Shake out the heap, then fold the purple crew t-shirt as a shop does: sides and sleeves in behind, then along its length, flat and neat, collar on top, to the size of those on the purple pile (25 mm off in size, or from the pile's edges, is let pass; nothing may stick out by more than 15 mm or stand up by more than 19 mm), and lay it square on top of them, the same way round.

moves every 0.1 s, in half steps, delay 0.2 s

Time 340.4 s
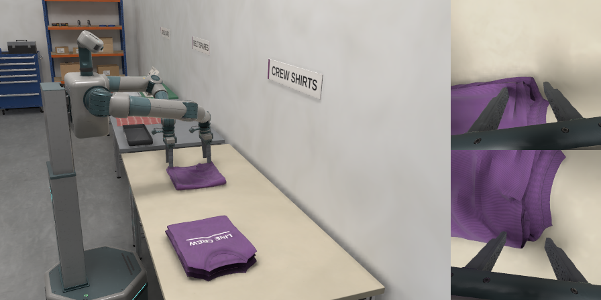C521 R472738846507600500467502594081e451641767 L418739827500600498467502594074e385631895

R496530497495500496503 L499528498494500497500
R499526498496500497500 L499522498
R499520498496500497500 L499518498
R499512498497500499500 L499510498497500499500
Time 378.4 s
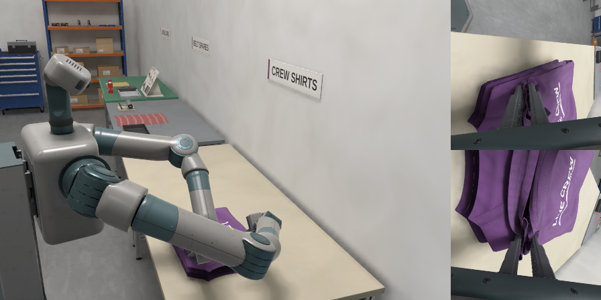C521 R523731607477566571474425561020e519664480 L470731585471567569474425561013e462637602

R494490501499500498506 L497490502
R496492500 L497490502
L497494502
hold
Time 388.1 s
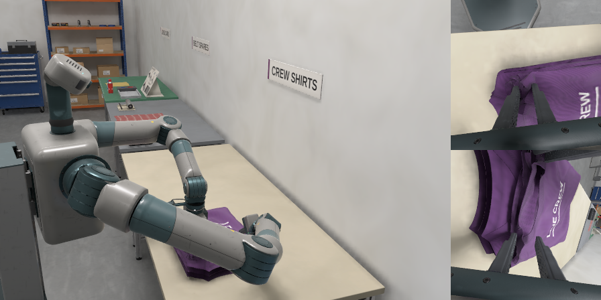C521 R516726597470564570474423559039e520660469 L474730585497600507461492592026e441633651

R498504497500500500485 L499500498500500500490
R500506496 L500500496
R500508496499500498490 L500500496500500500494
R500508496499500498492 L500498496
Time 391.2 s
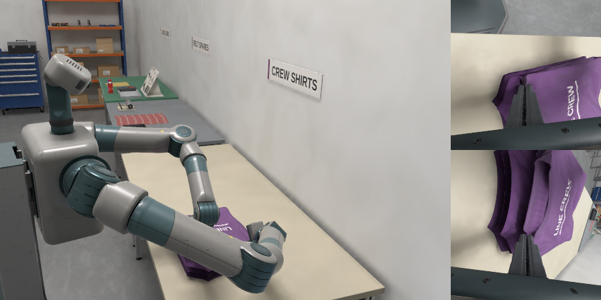C521 R520730590470564570474423559002e518662464 L474729576480587545465451580003e459633616

hold
L498498501
hold
hold
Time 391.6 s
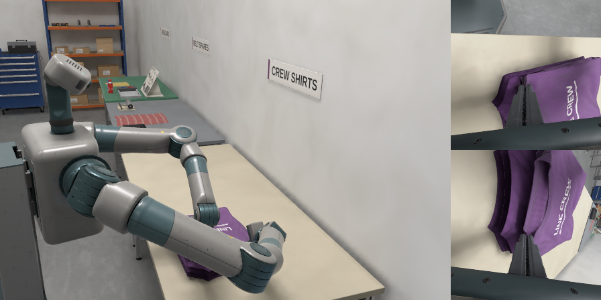C521 R520730590470564570475423559002e518662464 L474729576480586546466450579003e460633615

R497496499 L497498499503500501500
R498496497 L499500498504500503500
R501498493 L503500496509500504500
R504498491 L506500494512500505500
R504498491 L505500493515500506500
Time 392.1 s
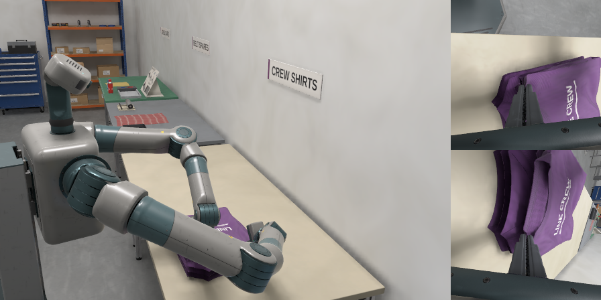C521 R520730590470564570475423559002e518662464 L474729576480586547466449579003e460633615

R506498490 L506500494515500506500
R502498492 L505500493512500505500
R501498493 L503498496509502504500
Re501498502 L501498497505502502500
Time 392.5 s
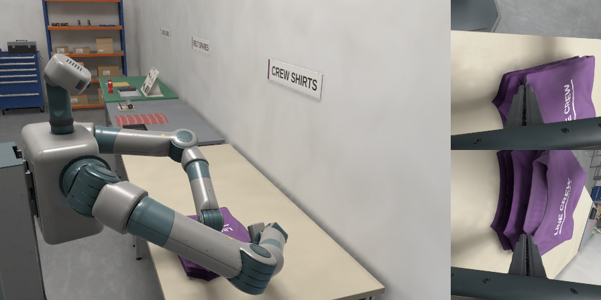C521 R521730589470564570475423559002e518662463 L476730575477582553468442575003e461635608

hold
hold
R498498501
hold
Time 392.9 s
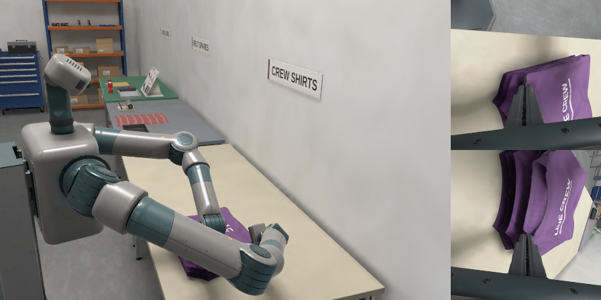C521 R522730588470564570475423559002e518662462 L476730574476579556469439573003e462636604

hold
hold
R497496499500500500510 L497498499500500500510
R497496499500500500507 L497498499500498500507
hold
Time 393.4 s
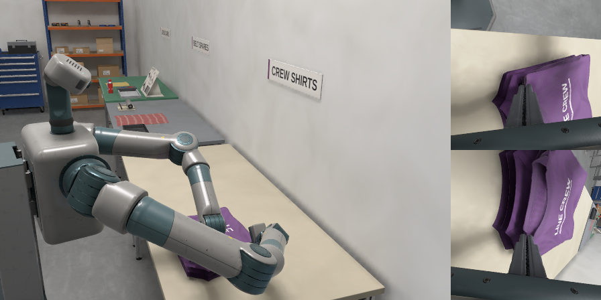C521 R522730588470564570475423559004e518662462 L476730574476579556469439573003e462636604

R498496501500500500505 L497498499500498500504
R498494501 L497496499
hold
hold
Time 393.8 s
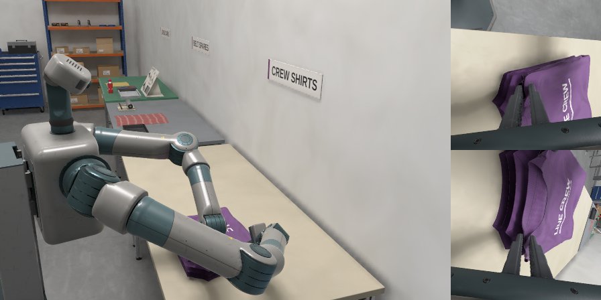C521 R522730587470564570475423559014e518662462 L476730574475579556469439572014e462636604

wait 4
R501498493 L501498493496500497500
R505498484 L505500484493502495500
R509496470 L509500470484502493500
R514494463499500498500 L511498462478502489500
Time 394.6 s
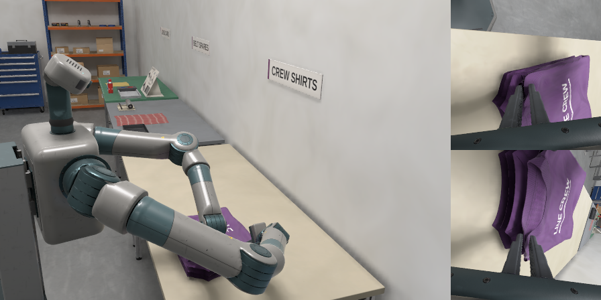C521 R522730587470564570475423559014e518662462 L477730574475579556468439573014e462636604

R514488460494500497500 L512492459474500487500
R515480464487500493500 L512482464473500488500
R510466474478500489500 L509470472473500488500
R510458481472500486500e527428515 L509460479473500488500
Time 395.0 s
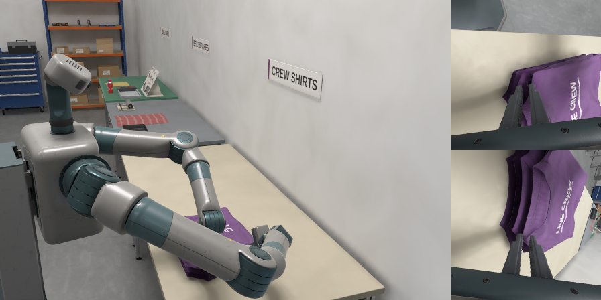C521 R525729582470565570474424560014e517661458 L479730568480586548466448579014e462635606

R507452492467500486500e530420529 L503456489475500489500
R503454501467500486497 L499458498476500490500
R500460516473500488497 L494462510483500494500
R497466531478500489500 L491468521486500496503
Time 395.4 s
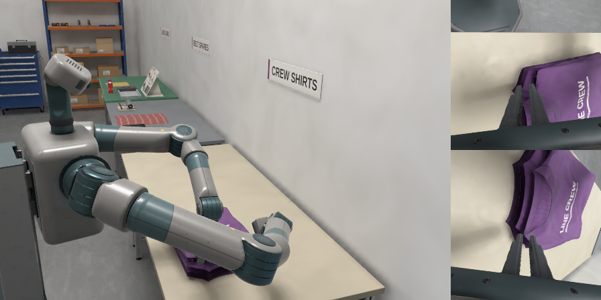C521 R527724578474575561470434569014e521650458 L480724564486593534463463585014e460630614

R494470542482500492500 L487474530491500496500
R492472548483500494500 L484476534491500496494
R489472550483500494500 L484476537491500496500
R487474551483500494503 L484476537492500498500
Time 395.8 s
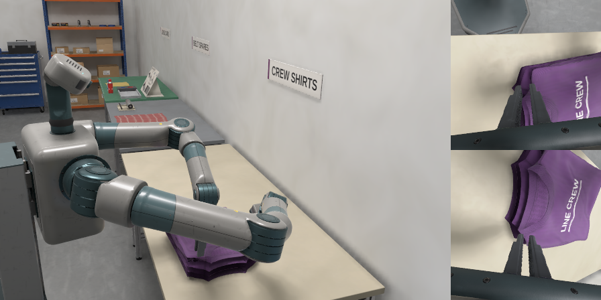C521 R527718582479584550467446577011e525642467 L480719567489596526462472588017e457627624

R490472551484500493500 L485476536492500498500
R490472551484500493495 L484476534494500497500
R491472549484500493500 L484474534494500497500
R489472550483500491500 L485474536494500497500
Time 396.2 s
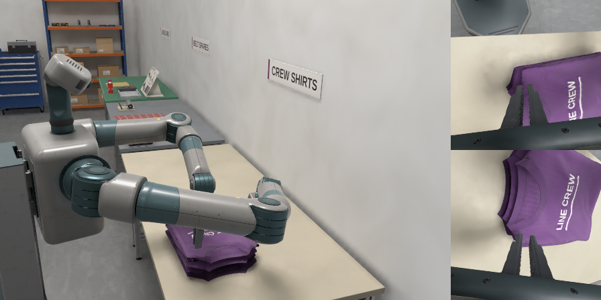C521 R525714590482589541465455582014e526637479 L478715572491597521462477590011e453624633

R489474550483500491500 L484474537492500498503
R489472550483500491500 L484476537491500496497
R489472550484500493500e491464590 L483476535491500496500
R489472550484500493500e487466587 L484476534491500496500
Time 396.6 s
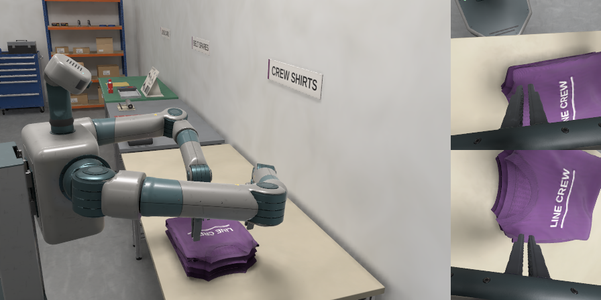C521 R524710598486593533463464586009e527632492 L476712578493598518462481590014e449621641

R489472550484500493503 L484476534492500498500
R491472549484500493503 L485476536492500498500
R491472549483500494495 L485476536494500497500
R491472549484500493500 L485476536494500497504
